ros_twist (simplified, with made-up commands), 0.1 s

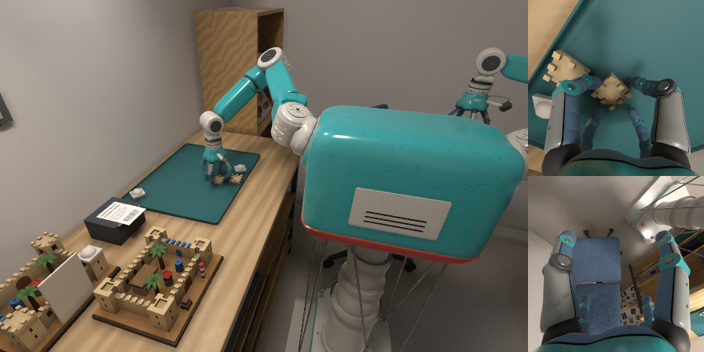R 345 -239 260, 0 0 -100, 0 100 0, 126, tips 0 -73 123, 72 0 123, 0 72 123, -72 0 123. L 178 573 38, 0 0 -100, -100 -2 0, 58, tips 0 36 123, 35 0 123, 0 -36 123, -36 0 123. Base. Camera -661 158 632, 81 22 -54, 27 -96 1

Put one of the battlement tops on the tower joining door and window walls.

right_twist: {linear: {x: 0.000, y: 0.000, z: 0.000}, angular: {x: 0.00, y: 0.00, z: 0.00}}
right_gripper: {position: 0.126}
right_thumb: {thumb_x: 0.000, thumb_y: 0.000, thumb_z: 0.000}
right_index: {index_x: 0.000, index_y: 0.000, index_z: 0.000}
right_middle: {middle_x: 0.000, middle_y: 0.000, middle_z: 0.000}
right_ring: {ring_x: 0.000, ring_y: 0.000, ring_z: 0.000}
left_twist: {linear: {x: -0.005, y: -0.003, z: -0.045}, angular: {x: 0.00, y: 0.00, z: 0.00}}
left_gripper: {position: 0.054}
left_thumb: {thumb_x: 0.000, thumb_y: -0.041, thumb_z: 0.000}
left_index: {index_x: -0.035, index_y: 0.000, index_z: 0.001}
left_middle: {middle_x: 0.000, middle_y: 0.035, middle_z: 0.001}
left_ring: {ring_x: 0.035, ring_y: 0.000, ring_z: 0.001}
cmd_vel: {linear: {x: 0.000, y: 0.000}, angular: {z: 0.00}}
